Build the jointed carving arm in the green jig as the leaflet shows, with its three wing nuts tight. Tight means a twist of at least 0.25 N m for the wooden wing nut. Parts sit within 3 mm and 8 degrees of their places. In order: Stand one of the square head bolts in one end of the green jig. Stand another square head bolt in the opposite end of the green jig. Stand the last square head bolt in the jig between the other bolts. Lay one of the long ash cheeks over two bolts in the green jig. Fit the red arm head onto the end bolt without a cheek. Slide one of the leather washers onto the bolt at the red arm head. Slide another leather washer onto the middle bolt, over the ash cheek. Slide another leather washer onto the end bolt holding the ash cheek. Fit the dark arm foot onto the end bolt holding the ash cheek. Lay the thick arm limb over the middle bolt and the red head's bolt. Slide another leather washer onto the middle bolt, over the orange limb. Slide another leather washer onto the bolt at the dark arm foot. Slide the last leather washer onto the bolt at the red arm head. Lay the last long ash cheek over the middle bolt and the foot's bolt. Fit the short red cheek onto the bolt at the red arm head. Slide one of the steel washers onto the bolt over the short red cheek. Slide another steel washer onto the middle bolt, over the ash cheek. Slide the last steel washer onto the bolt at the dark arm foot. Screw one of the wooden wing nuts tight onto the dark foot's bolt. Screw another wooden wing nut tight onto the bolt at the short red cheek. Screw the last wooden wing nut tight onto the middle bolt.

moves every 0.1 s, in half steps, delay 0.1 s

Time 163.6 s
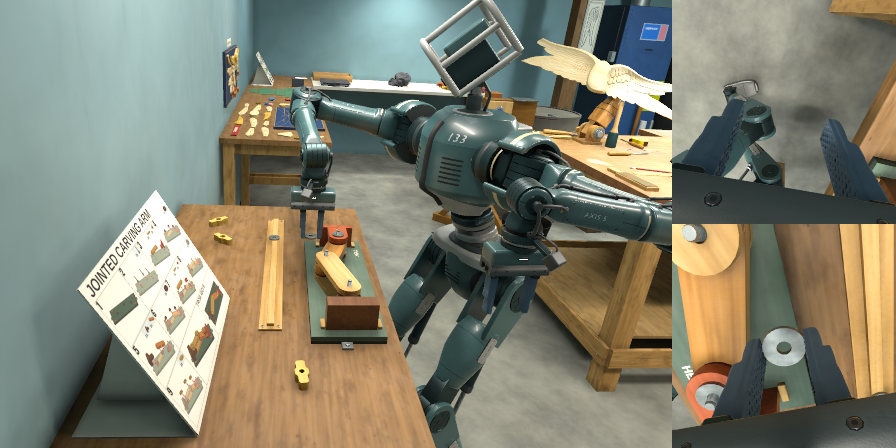C522 R495635552500600502400500492031e481561622 L587622455500600500401500485060e661579462

R535482435
R523488455
R511496478
hold
hold
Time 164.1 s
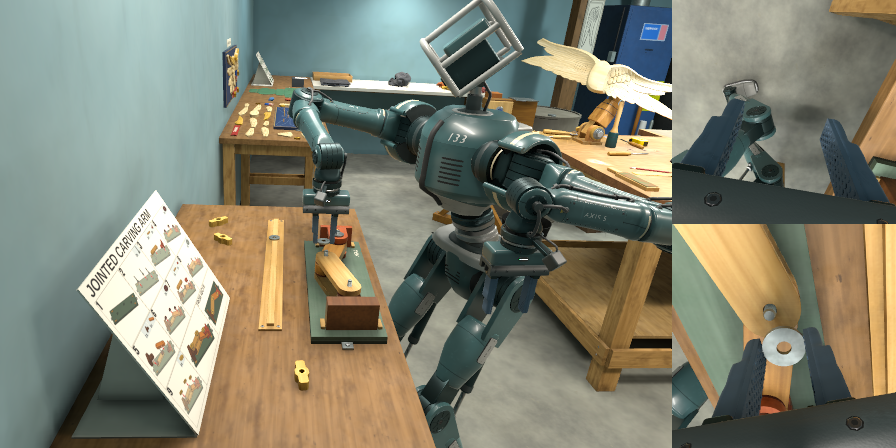C522 R501633541500600502400500491031e482560611 L587622455500600500401500485060e661579462

hold
hold
R503500491
R506502481500498500500
R510504479
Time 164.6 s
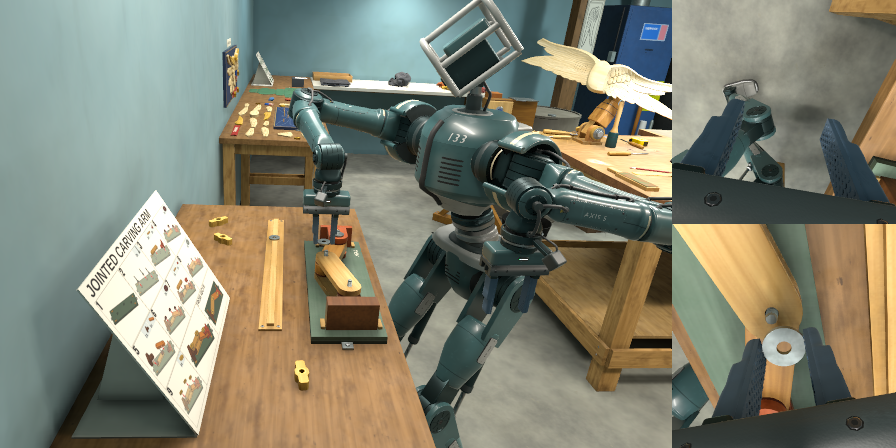C522 R501633539500600502400500491031e483561609 L587622455500600500401500485060e661579462

R509506482
R505508487497500499500
R503510493
R501512497
R499514498
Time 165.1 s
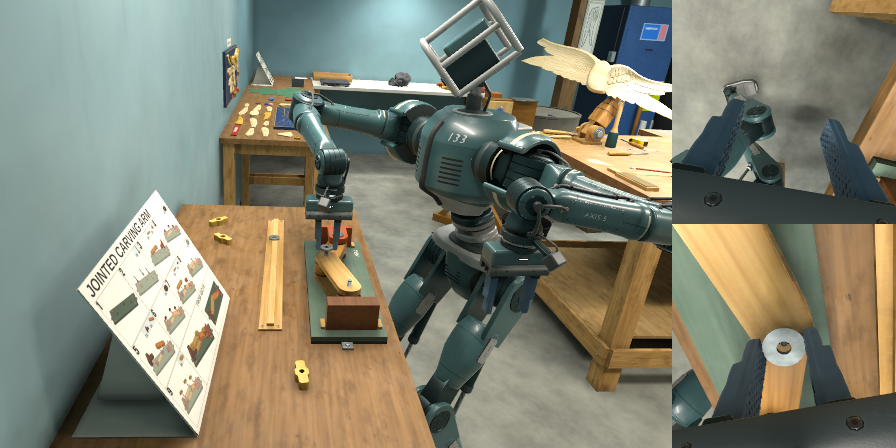C522 R503635536500600501400500491031e483562606 L587622455500600500401500485060e661579462

R500516500
R500514500
R500512500
R500510500
hold
